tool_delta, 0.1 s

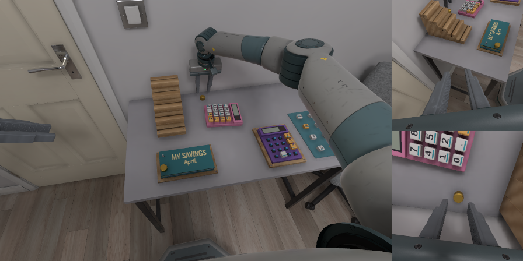R 34 595 697, -2 99 17, -99 0 -15, 40. L -404 413 306, 54 71 45, 64 0 -77, 30. Base. Head -10 53. Camera 658, 0 80 61, 100 0 0

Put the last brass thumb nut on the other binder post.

R500501500500500498500 L500500500 B500500500
